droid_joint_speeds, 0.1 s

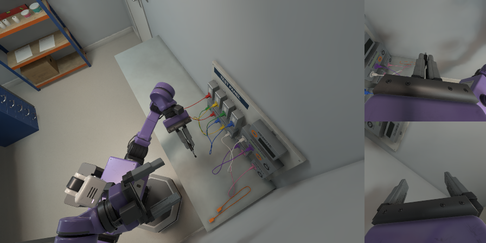R joints 157 1 104 31 89 82 -148, 406 62 784, 71 69 -16, -43 60 68, 94. L joints 144 60 103 86 93 106 -31, 406 231 583, 58 -64 -50, -74 -68 0, 10. Torso joints 689. Base. Camera 510 17 1235, -21 41 -89, 97 23 -12

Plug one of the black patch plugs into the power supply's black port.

[0.00, 0.00, 0.00, 0.00, 0.00, 0.00, 0.00, 0.00, 0.00, 0.00, 0.00, 0.00, 0.00, 0.00, 0.00, 1.00, 0.000, 0.000, 0.000, 0.00]
